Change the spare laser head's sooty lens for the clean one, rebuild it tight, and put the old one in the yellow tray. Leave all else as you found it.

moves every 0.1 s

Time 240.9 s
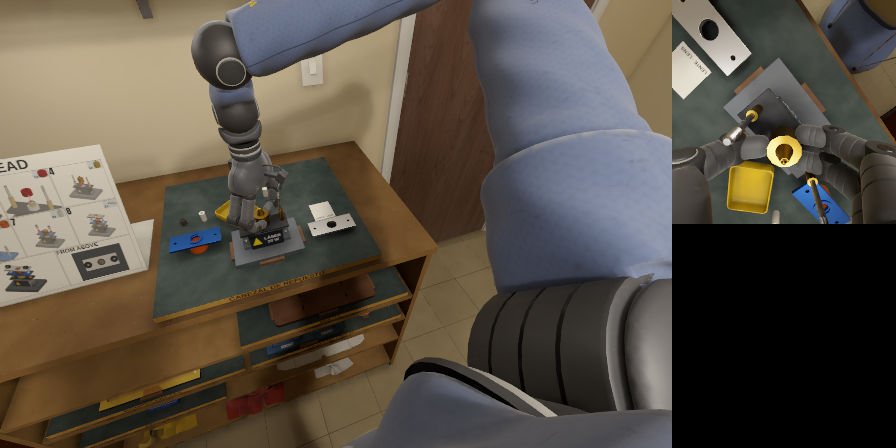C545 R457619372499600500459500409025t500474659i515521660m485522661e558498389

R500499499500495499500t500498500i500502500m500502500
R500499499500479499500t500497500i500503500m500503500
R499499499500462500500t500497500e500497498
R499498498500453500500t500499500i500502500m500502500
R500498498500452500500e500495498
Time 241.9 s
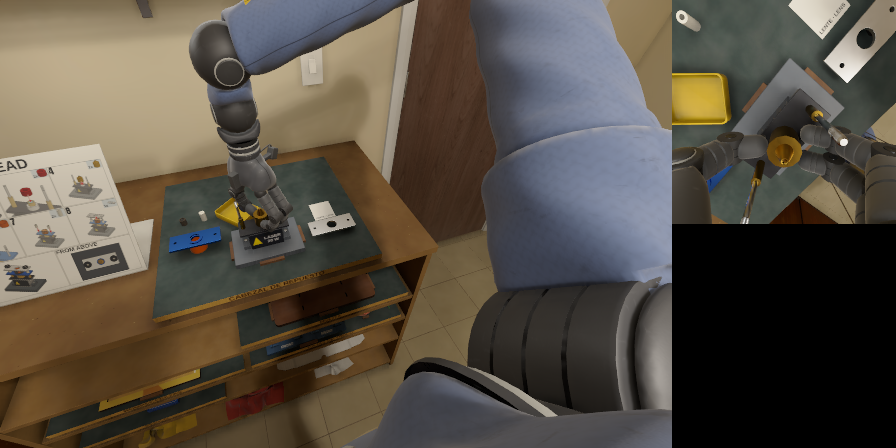C545 R457619372500600500582500443032t500472659i515526661m485526661e556492387

R500499498500484500500
hold
hold
Ri500498499m500499500
Ri500494499m500495500
R500498498500501500500
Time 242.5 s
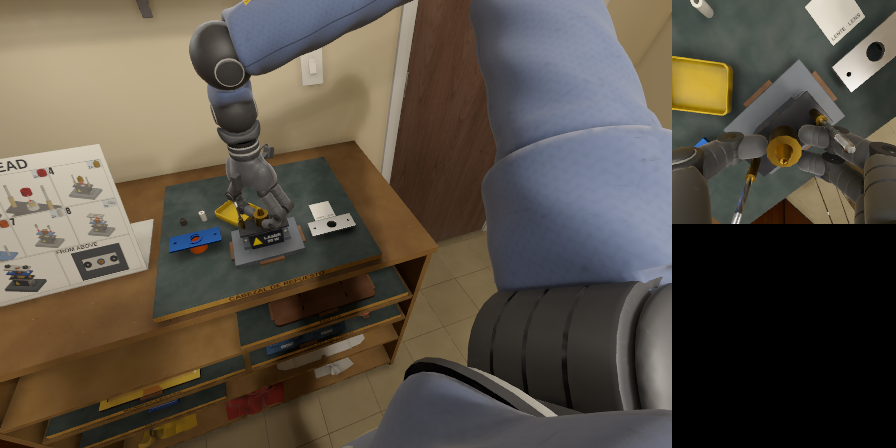C545 R457619372500600500589500455029t500472659i515523660m485523660e556491387

R500498499500502500500i500495500m500495500
R499499499501505500500i500495500m500500501
R499499499501521500500t500503499i500499499m500499499
R499498499500539500500t500506497i500497498m500496498e504507503
R499499499500547501500t500510496i500494497m500492497
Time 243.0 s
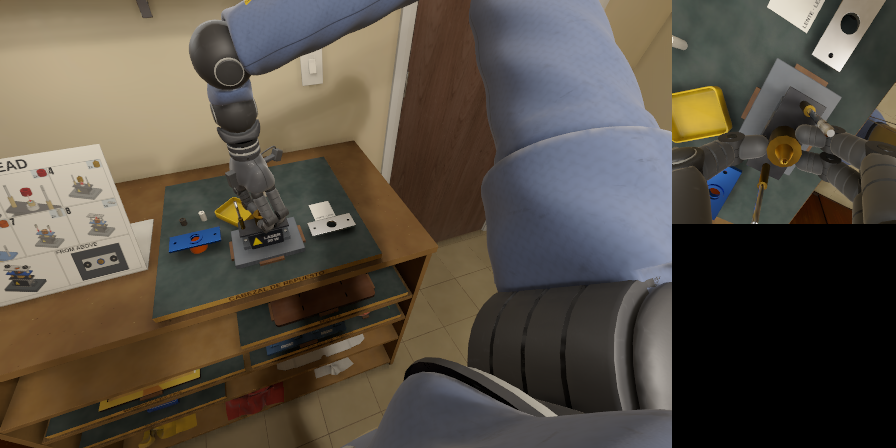C545 R457619372500600500564500423026t500473658i515521660m485522660e556493387

R500499499500547500500t500509496i500493497m500492497e504508503
R500498499500547500500t500509496i500491496m500491496
R500498499501548500500e503507503
R500498499501548500500
R500498499501548500500e502508503
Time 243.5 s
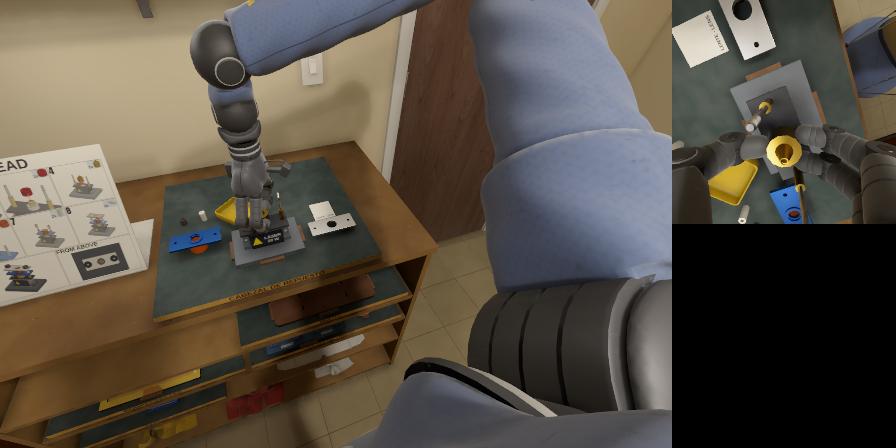C545 R457619372500600500480500402025t500474658i515521660m485522660e558496389

R500498499500535500500
R500498499500516500500
hold
hold
Rt500506497i500494497m500493497
R500498499501498500500t500502499i500498499m500498499
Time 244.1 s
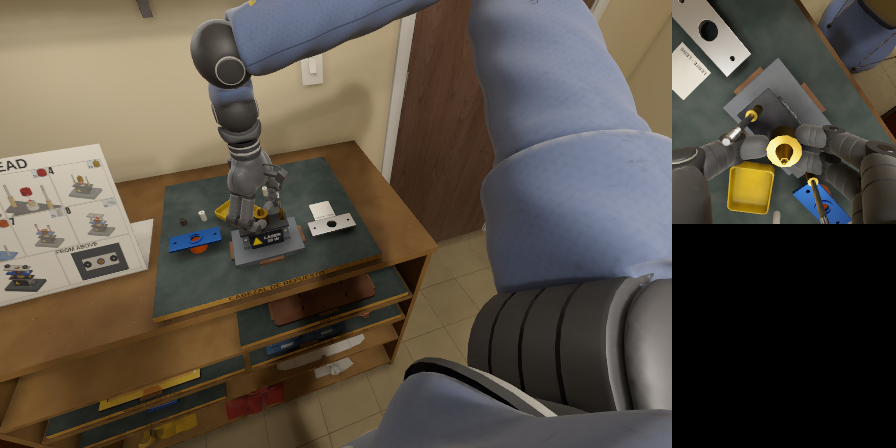C545 R457619372500600500458499409025t500474658i515521660m485522660e558498389

Rt500499500i500501500m500501500
R500499499500495500500t500498500i500502500m500502500
R500499499500479500500t500497500i500503500m500503500e499497499
R500499499500461500500
R499498498500454500500t500499500
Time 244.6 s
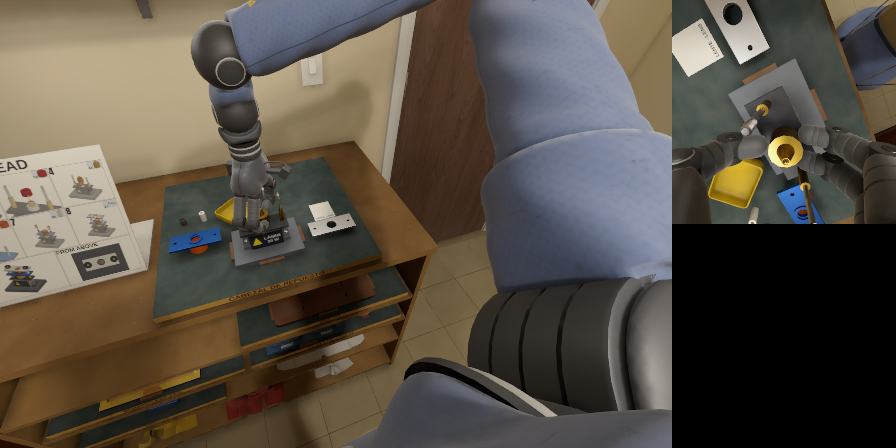C545 R457619372500600500489500401031t500471658i515524660m485525661e558496389

R499499498500453500500t500501500e500496498
R499498498501452500500i500502500m500501500
R499498498501451500500e499494497
R500499499500452500500t500501500i500501500
R500499499500453500500e500495498
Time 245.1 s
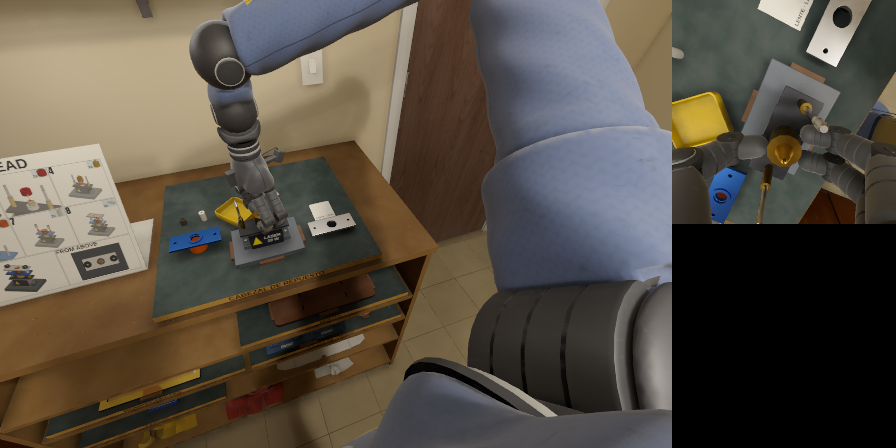C545 R457619372500600500571500430032t500472658i515526660m485526661e557493387

R500498499500466500500
R500498498500485500500
hold
hold
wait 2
Rt500501500
